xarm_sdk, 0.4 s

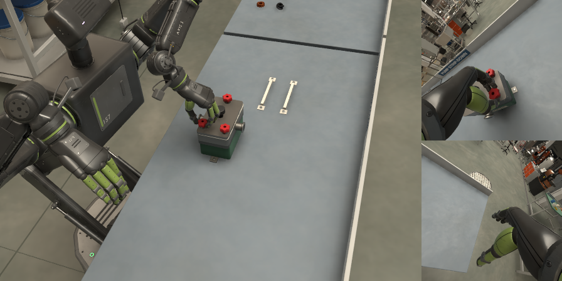R 377 -356 356, 0 0 -100, 100 0 0, 96, tips 15 -12 123, 21 106 124, 4 106 125, -13 107 122, -28 104 102. L 354 83 140, 0 2 -100, -96 -27 -1, 22, tips 15 -28 124, 24 -65 125, 6 -65 125, -10 -43 56, -22 -42 51. Base. Camera 916 -759 1092, -38 59 -72, 88 48 -7
right.set_servo_cartesian([376.8, -356.3, 355.9, -180.0, -0.1, 90.0])
right.set_gripper_position(850)
right.move_thumb(15.0, -12.0, 123.1)
right.move_index(21.1, 105.6, 124.2)
right.move_middle(4.0, 106.3, 125.3)
right.move_ring(-12.5, 106.7, 121.6)
right.move_little(-28.1, 104.4, 102.2)
left.set_servo_cartesian([354.2, 82.9, 139.7, -179.7, 0.8, -74.3])
left.set_gripper_position(194)
left.move_thumb(14.9, -27.8, 124.4)
left.move_index(24.2, -64.7, 125.4)
left.move_middle(6.4, -64.7, 124.6)
left.move_ring(-10.0, -43.0, 55.8)
left.move_little(-21.9, -41.6, 50.6)
base.move(0.0, 0.0, 0.0)

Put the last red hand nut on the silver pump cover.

right.set_servo_cartesian([377.2, -355.6, 355.9, -179.9, 0.0, 90.0])
right.move_thumb(14.9, -12.0, 123.1)
left.set_servo_cartesian([354.4, 84.2, 134.0, -180.5, 0.9, -120.3])
left.set_gripper_position(61)
left.move_thumb(17.7, -61.6, 111.4)
left.move_index(21.0, -45.1, 118.5)
left.move_middle(6.2, -52.1, 119.9)
left.move_ring(-10.2, -43.2, 55.7)
left.move_little(-21.1, -40.8, 51.2)
base.move(0.2, 0.0, 0.0)
